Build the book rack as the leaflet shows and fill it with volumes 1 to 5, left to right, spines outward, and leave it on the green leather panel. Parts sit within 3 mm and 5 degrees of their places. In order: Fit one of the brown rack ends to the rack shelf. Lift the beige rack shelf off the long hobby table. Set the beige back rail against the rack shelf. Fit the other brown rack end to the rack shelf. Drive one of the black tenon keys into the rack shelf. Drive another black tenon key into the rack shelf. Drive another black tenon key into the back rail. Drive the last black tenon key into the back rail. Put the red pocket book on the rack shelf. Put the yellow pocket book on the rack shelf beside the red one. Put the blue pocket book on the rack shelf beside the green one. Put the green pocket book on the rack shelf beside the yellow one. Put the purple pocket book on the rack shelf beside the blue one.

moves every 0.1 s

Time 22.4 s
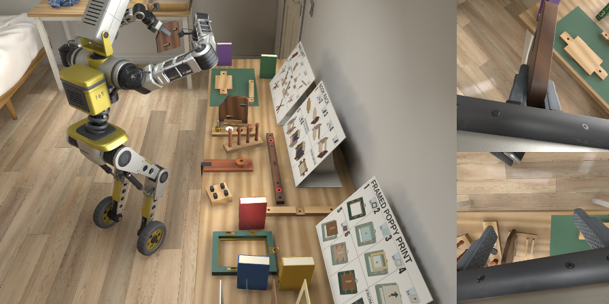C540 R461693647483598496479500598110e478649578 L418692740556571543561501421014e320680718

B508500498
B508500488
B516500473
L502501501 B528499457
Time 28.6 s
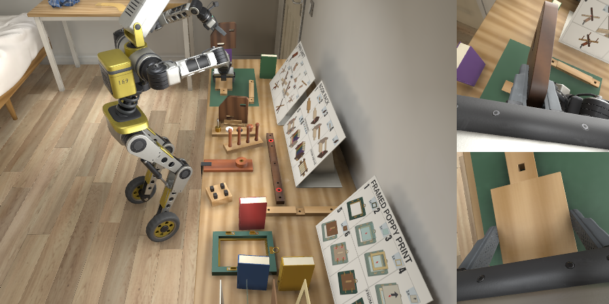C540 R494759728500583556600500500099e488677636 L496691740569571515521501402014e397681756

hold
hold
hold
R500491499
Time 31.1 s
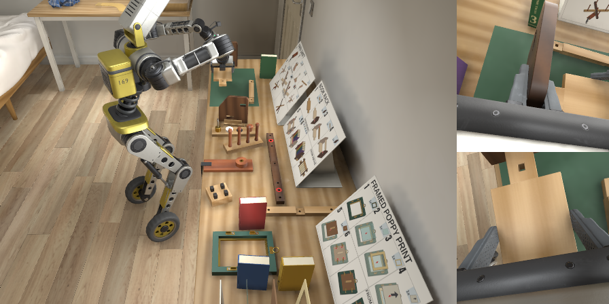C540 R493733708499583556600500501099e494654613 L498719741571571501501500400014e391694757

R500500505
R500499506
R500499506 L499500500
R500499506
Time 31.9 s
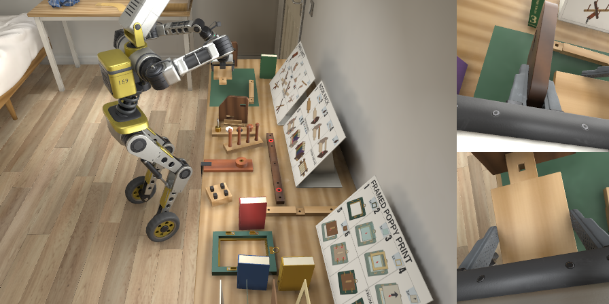C540 R493733713499583556600500502099e493656617 L498719741571571501501500400014e390694757

R500499506
R499499506
R500499506
R500499506501500500500
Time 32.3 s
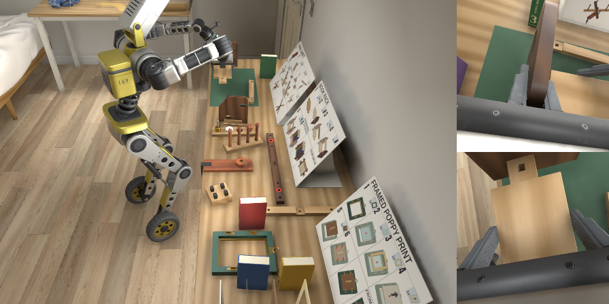C540 R493733716499583556600500502099e493657619 L498719741571571501501500400014e390694757

R500499505
R500499506
R500499506
R500499506
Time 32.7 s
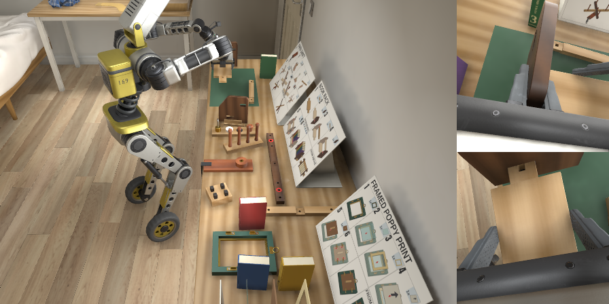C540 R493733718499583556600500502099e493658621 L498719741571571501501500400014e390694757

R500499505
R500499506
R500499506
R500499506
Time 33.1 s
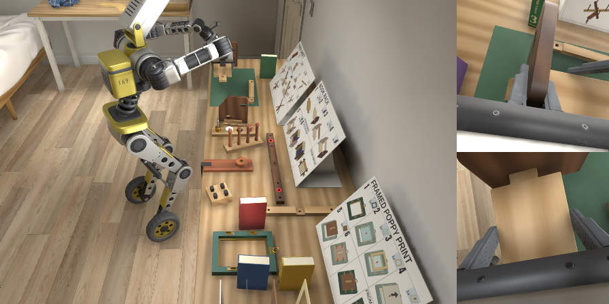C540 R493733721499583556600500502099e492659623 L498719741571571501501500400014e390694757

R500499506
R500499506
R500499505e497499506
R500499505
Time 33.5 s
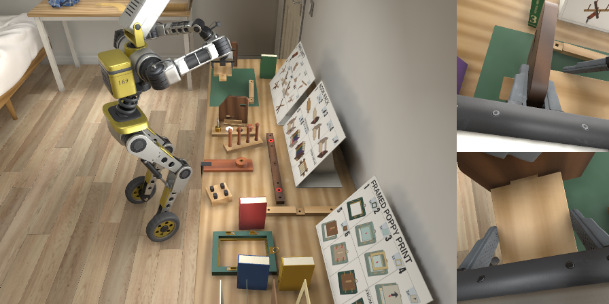C540 R493733723499583556600500502099e491660625 L498719741571571501501500400014e390694757

R500499505
hold
hold
L500499498499501500500
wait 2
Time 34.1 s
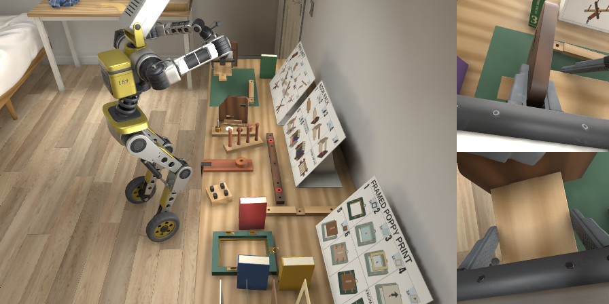C540 R493733724499583556600500501099e491660626 L498719741571571501501501400014e390694757

R500499500500500500511
hold
hold
R499501500
R499496499
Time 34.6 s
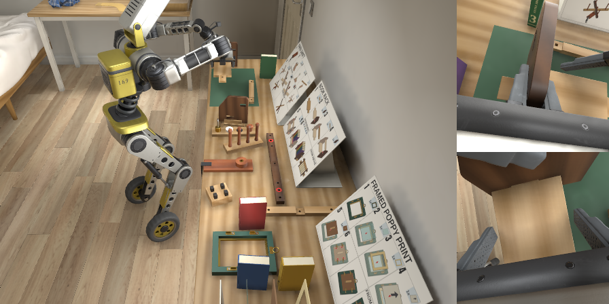C540 R493732724499583556600500501110e491660626 L498719741571571501500500400014e391694757

R499486497
R501477494500500500460
R504471492500500500460
R513476486500500500460
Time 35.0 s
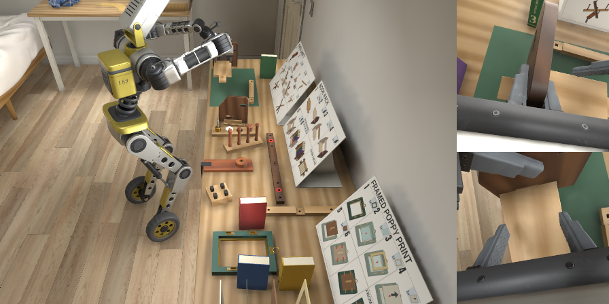C540 R493724722499583556600500501072e491656623 L498719741571571501500500400014e390694757

R528487476499501500476e509497476
R540497468e512504471
R546500465499501500500e513510469
R547504464499502500500e512514470
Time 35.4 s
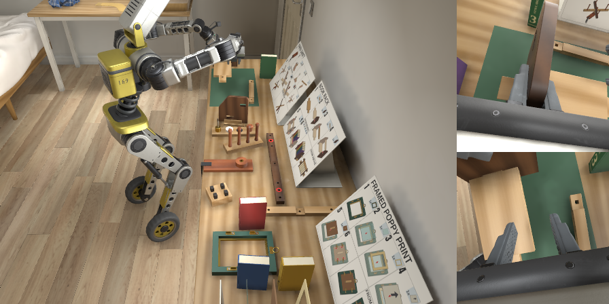C540 R511721708500583555600500500048e496657611 L498719741571571501500500400014e390694757

R547508464499502500500e509513472
R543519467499502500500
R538532472499502500500
R529542478498502500500
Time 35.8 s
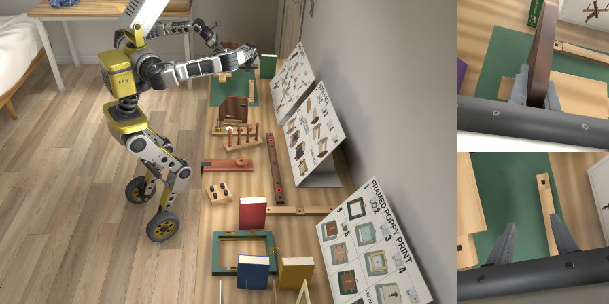C540 R528731695501584554600501497048e499665601 L498719741571571501501500400014e390694757

R520546484
R512541490e502520503
R508531494500501499500e501514504
R504517497e501509503
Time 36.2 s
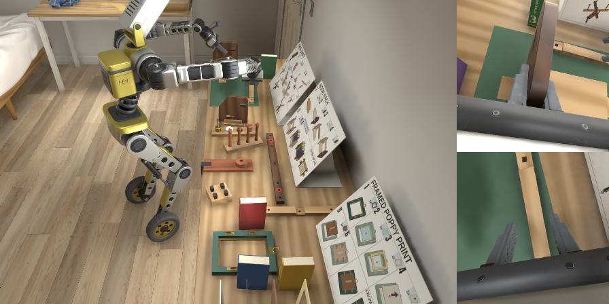C540 R533747691502585553600500496048e501675602 L498719741571571501501500400014e390694757

R501508499e500505500
R501500500
hold
hold
R499506500
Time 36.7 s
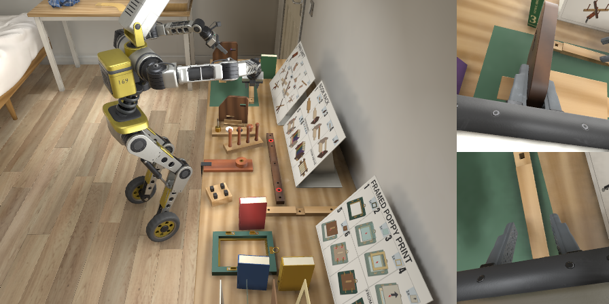C540 R533747691503585553600500495048e501676602 L498719741571571501501500400014e390694757

R499514499500501501500
R499520499
R500520500
R500519500
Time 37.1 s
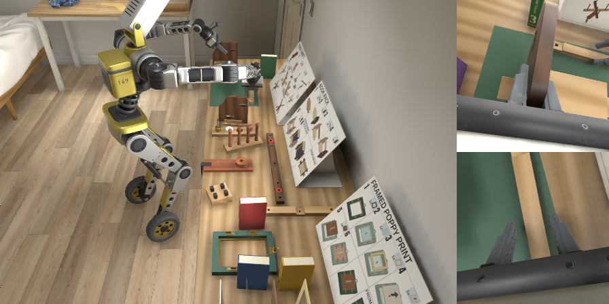C540 R533755691502585553600501495048e500681603 L498719741571571501501500400014e390694757

R500515499
R500508499
hold
hold
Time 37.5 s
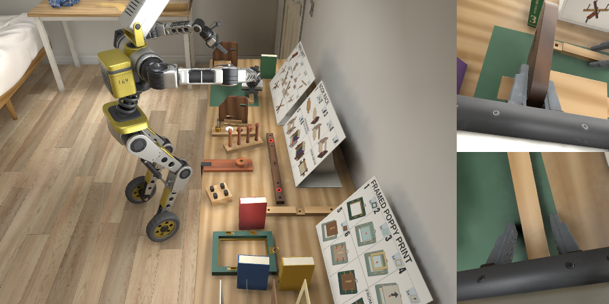C540 R533759691502585553600501495048e500683603 L498719741571571501501500400014e390694757

R500500500499500500467
hold
R500500500500500500500
hold
hold
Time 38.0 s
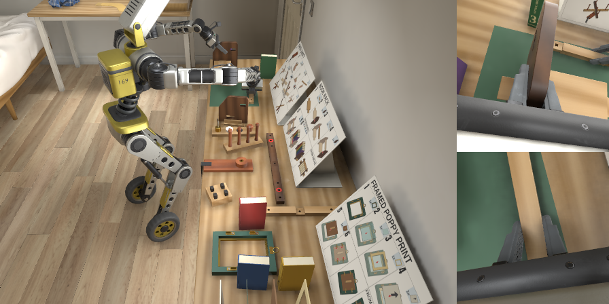C540 R533759691502585553600501495027e500683603 L498719741571571501501500400014e390694757

hold
R499492500 L503505498
R498484500 L507511496
R494475502e502481495 L511518494
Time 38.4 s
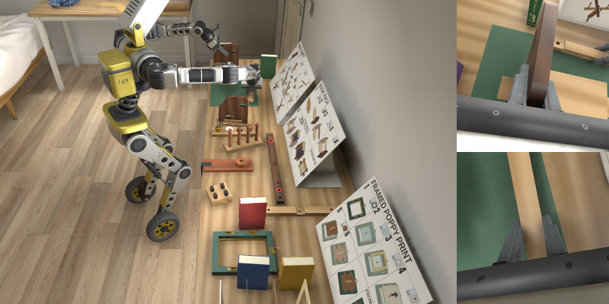C540 R533755691502585553600501495027e500681603 L500722740571571501501500400014e392695756

R489470503500499500500e500476494 L514521493
R482465504500497500500e500474495 L515524492
R477464505500497500500e499474495 L514523492499500500500
R476465506500497500500e498475496 L511517494
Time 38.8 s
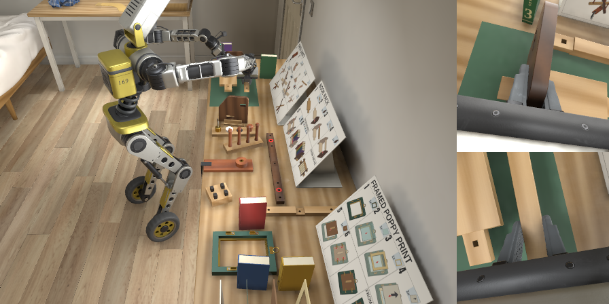C540 R526742693501585553600500497027e500671600 L506731737571571501501500400014e397700753

R478469505500497500500e497478496 L507513496
R483477504 L504506498
R489484502 L501501499
R494491501500499500500 L500498499
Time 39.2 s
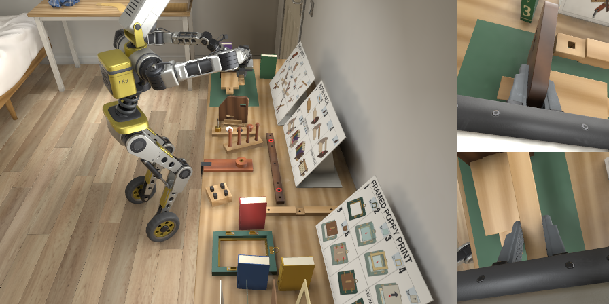C540 R519732694500585552600500500027e499663599 L508735736571571500501500400014e399702751

hold
hold
hold
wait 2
R501500502501500499500
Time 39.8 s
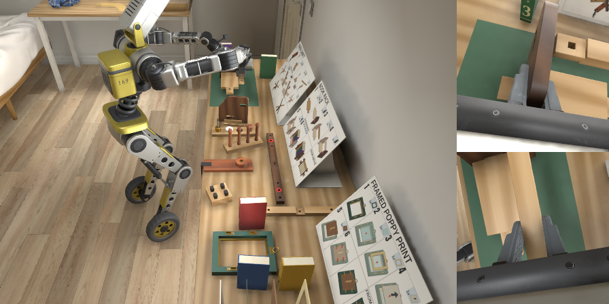C540 R518731694500585553600500501027e499663599 L508735736571571500501500400014e399701751

R501501504
R500501505
R500500506
R500499506
